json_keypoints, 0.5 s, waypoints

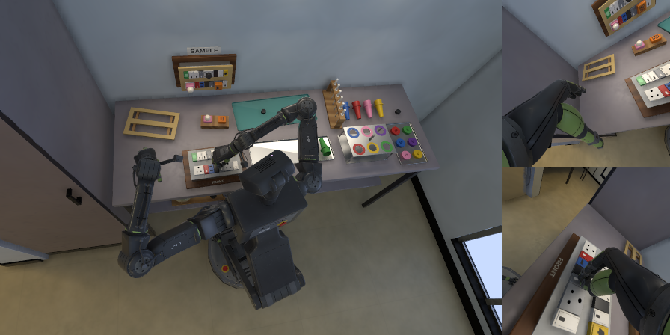R 316 77 78, 1 3 -100, 26 97 3, 0, tips 15 41 124, 23 48 125, 6 48 124, -10 43 57, -22 42 51. L 303 358 305, 0 0 -100, -100 0 0, 96, tips 15 12 123, 21 -106 124, 4 -106 125, -13 -107 122, -28 -104 102. Base. Camera -248 322 1377, 35 -26 -90, -40 -91 11
{"right": {"points": [315.1, 73.9, 198.4, 313.2, 67.3, 78.2, 318.3, 86.6, 78.7], "thumb": [14.5, 40.9, 123.8], "index": [23.0, 48.1, 124.7], "middle": [6.0, 48.2, 124.1], "ring": [-10.1, 42.8, 56.6], "little": [-22.0, 41.9, 51.4]}, "left": {"points": [302.9, 358.5, 424.9, 244.8, 358.2, 304.9, 360.8, 358.2, 304.8], "thumb": [15.0, 12.0, 123.1], "index": [21.1, -105.7, 124.2], "middle": [4.0, -106.2, 125.3], "ring": [-12.6, -106.9, 121.5], "little": [-28.2, -104.4, 102.2]}, "base": [0.0, 0.0, 0.000]}

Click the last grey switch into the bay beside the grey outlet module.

{"right": {"points": [315.1, 73.7, 216.7, 313.5, 67.1, 96.5, 318.6, 86.5, 97.1], "thumb": [15.5, 43.4, 123.0], "index": [23.0, 51.9, 125.1], "middle": [6.2, 51.8, 124.4], "ring": [-10.1, 41.8, 58.6], "little": [-21.7, 41.7, 52.0]}, "left": {"points": [302.6, 358.4, 424.9, 244.6, 358.2, 304.9, 360.6, 358.2, 304.9]}, "base": [-0.1, 0.1, 0.000]}
